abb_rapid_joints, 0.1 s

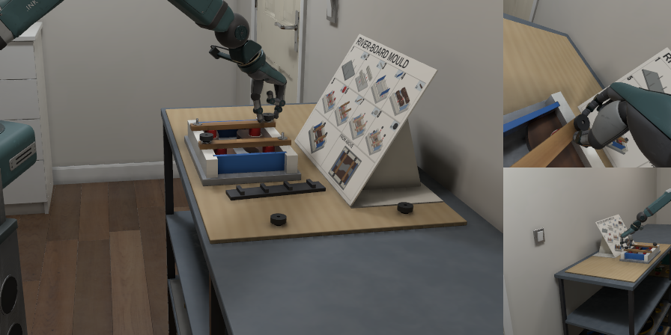R joints 49 44 83 16 0, 516 -508 964, 0 0 -100, 65 -76 0, 18, tips 13 23 125, 18 69 125, 6 44 66. Torso joints 655. Base. Camera -1094 -649 1405, 94 10 -34, 12 -99 2
MoveAbsJ [49.4,44.2,82.7,16.1,0.0], vmax, fine, tool0;
g_MoveTo 18.5;
Set_thumb [12.7,23.0,124.7];
Set_index [17.6,69.3,125.4];
Set_middle [6.3,43.7,66.1];
Set_torso [654.6];
Set_base [0.0,0.0,0.0];

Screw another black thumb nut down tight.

g_MoveTo 10.6;
Set_thumb [-2.3,30.0,124.7];
Set_index [32.6,62.3,125.4];
Set_middle [6.3,44.1,68.1];
